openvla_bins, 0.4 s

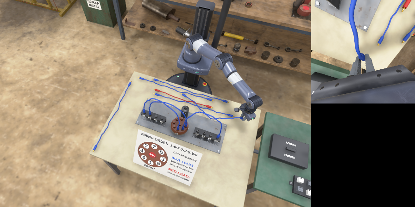R 608 100 1499, 4 48 88, -34 -82 47, 15. Base. Camera 1529, -3 -49 -87

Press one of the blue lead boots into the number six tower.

61 142 112 106 74 124 1 128 128 128
